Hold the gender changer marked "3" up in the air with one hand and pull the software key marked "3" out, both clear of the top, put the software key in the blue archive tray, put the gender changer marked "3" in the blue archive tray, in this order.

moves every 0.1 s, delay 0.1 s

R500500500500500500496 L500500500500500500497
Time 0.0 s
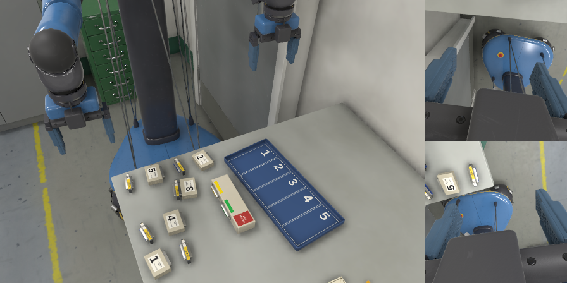C546 R431640387500600500405500469094e410590464 L537632450500600500405500469094e508598521

R502499500500499500500 L500499498499501500500
R504498500500496499492 L500498495498503501493
R509497501499492498500 L501498489497507501500
R514496501498488498488 L501497482495511502497
R518496501498485498500 L501496478493514503500
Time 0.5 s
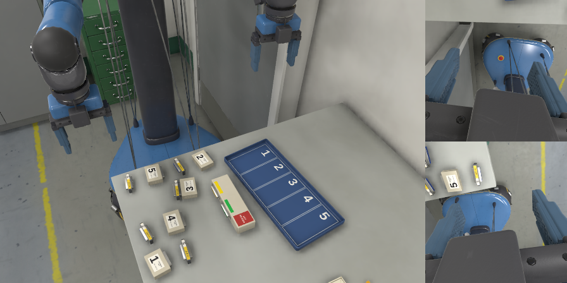C546 R434639387502600499408501460082e410590464 L538632447498600496403498476084e509598519

R519495501498483497496 L502495477492516503497
R519494501498482497500 L501495477492516502500
R519494501499482497497 L501493477492516502497
R519495501499483497500 L500493479492516503500
R519495501498483497496 L500492480492516503496
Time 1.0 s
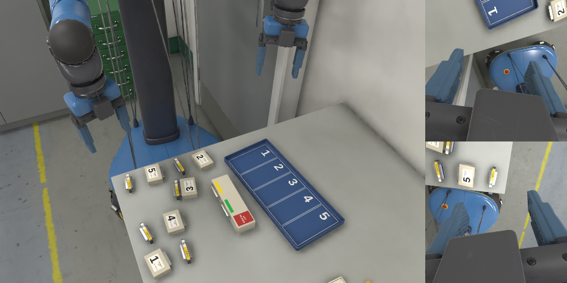C546 R445637388508600498426504432075e413589464 L538629434490598483401491508078e512596513

R518495501498482497500 L500492481493516503500
R518495501498482496496 L500491481492515503497
R519495502498483496500 L499491482492515503500
R518494502498483497496 L499490483492516502500
R518494501498483497500 L499489484492516502500
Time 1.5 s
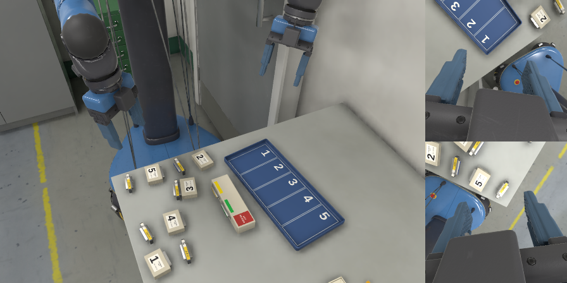C546 R455634388515599498454505411063e416588463 L538624423478594474408489539071e517593507

R518495501498483497500 L498489485492516503497
R518496502499482497500 L498487485492516503500
R519495502499482497500 L498487485493515503500
R519494502498483497500 L498486486493515503500
R519494502498483497500 L498485487492516503500
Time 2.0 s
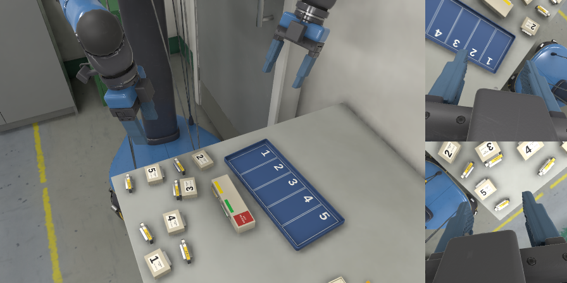C546 R465632389520598500483504401063e419586460 L537618415466589470423492564068e521589501

R518494502498483497500 L497485488492516503500
R517495502498484497500 L497485488493514503500
R514496502499487497500 L498488490495511502500
R510497501499492498500 L499492494496508501500
R505498500500496499500 L499496497
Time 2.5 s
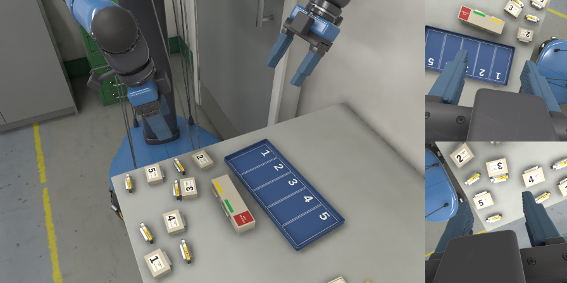C546 R475629390525597504515500401063e423583458 L536610408452582470445499584068e526584493

L499498499499501500500
hold
hold
hold
R500502500 L500501501
R500506500e500507501 L500506500e500506500
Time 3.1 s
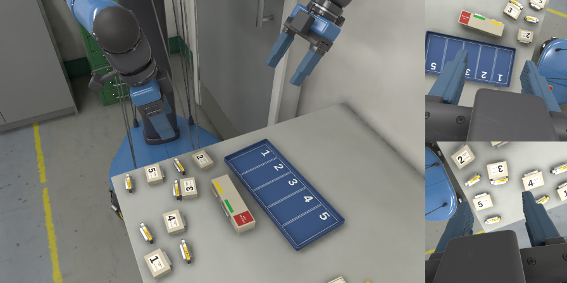C546 R476629390526597505518500402063e424583457 L536610408451582469447500585068e527583493

R500512501e500514501 L500512500e501512499
R500517501e500519501 L500517500e500518499
R500521500e500520501 L500521500e500520500
R500526500e500521501 L500526500e500521501
R500524500e500521501 L500523500e500520500
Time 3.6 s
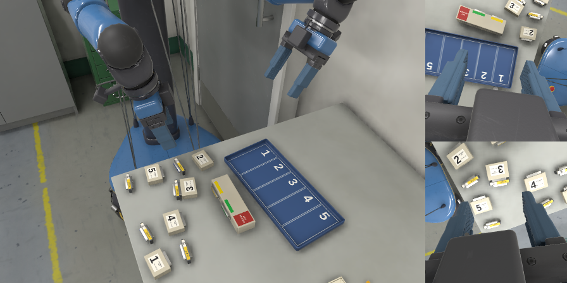C546 R476638390526597505518500402063e424590457 L536619408451582470447500585068e527591493

R500520500e500520500 L500519500e500520500
R500518500e500520500 L500518501e500520500
R500519500e500521501 L500520501e500520500
R500520500e500521501 L500520500e500520500
R500520500e500521501 L500520500e500520500
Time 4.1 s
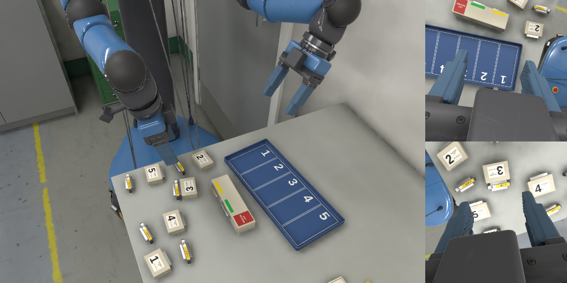C546 R476650390526597505517500402063e424601457 L536631408451582470447500585068e527602493

R500520500e500521501 L500520500e500520500
R499519500e500521501 L500520500e500520500
R499520501e500521501 L500520500e500520500
R500521501e500521501 L499520500e500520500
R500520500e500520500 L499519501e500520500
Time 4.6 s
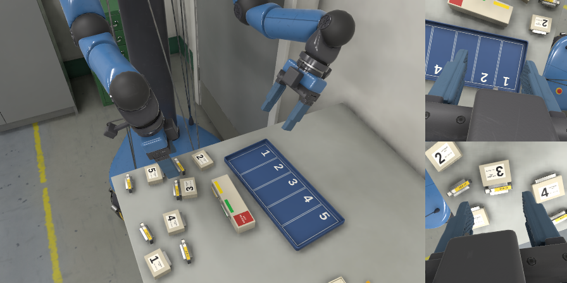C546 R476662390526597505517500402063e424613458 L536643408451582469447500585068e527614493

R500518500e500520500 L500518501e500520500
R500518500e500520500 L500519500e501520499
R500516500e500520500 L500516500e501519499
R500511500e500517500 L500511500e501516498
R500505500e500509500 L500505500e501508499
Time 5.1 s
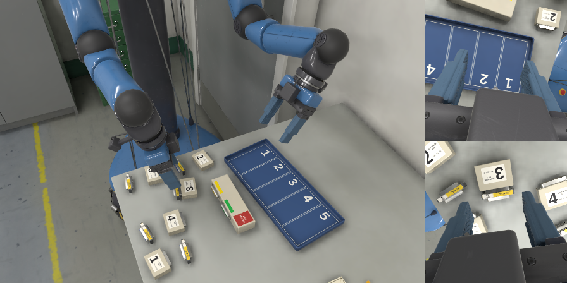C546 R476672390526597505518500402063e424624457 L536653408451582469447500585068e527625493

hold
hold
hold
hold
R499505500
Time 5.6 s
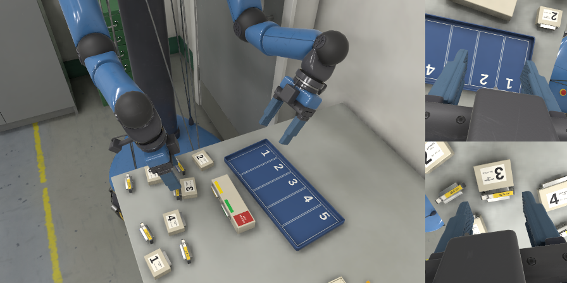C546 R476672390526597505518500402063e424626457 L536653408451582469447500585068e527627493

R498511500
R498519500
R498524500
R498522500
R499517501
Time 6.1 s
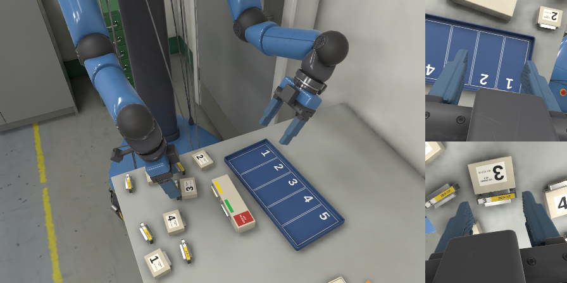C546 R475680390526597505518501402063e423627458 L536653408452582469447500585068e527627493

R500513501
R500510500499499500500
R500505500
hold
hold
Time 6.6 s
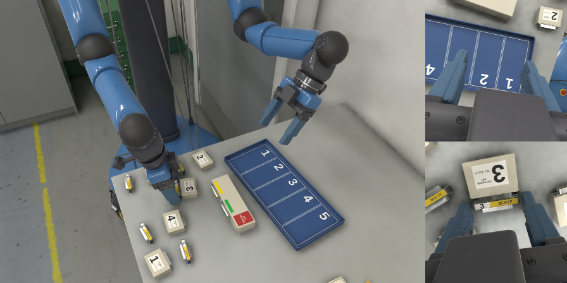C546 R475687390525597505518500402063e423627458 L536653408451582469447500585068e527627493

R500499500500500500475
hold
R500500500
hold
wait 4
R500492500
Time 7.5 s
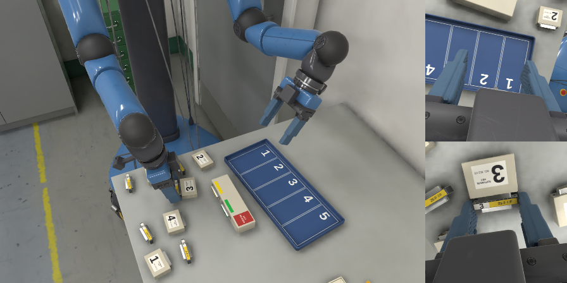C546 R475687390525597505518500402054e423627458 L536653408451582469447500585068e527627493

R500482500
R503470501
R509460502500498500500
R522461504500495500500
R534469507501492500500
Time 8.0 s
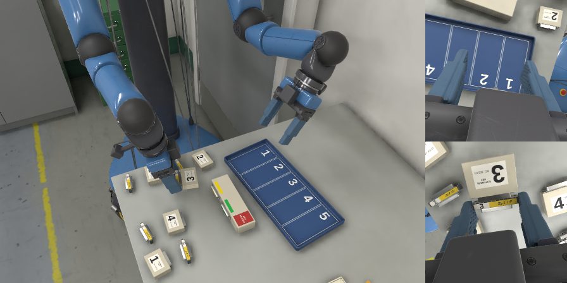C546 R476674390525597504519499402054e424627458 L536653408451582469447500585068e527627493

R543480509501490500500
R548489509500489500500
R550493509500488500500
R549493509500488499500
R548494509499489499500
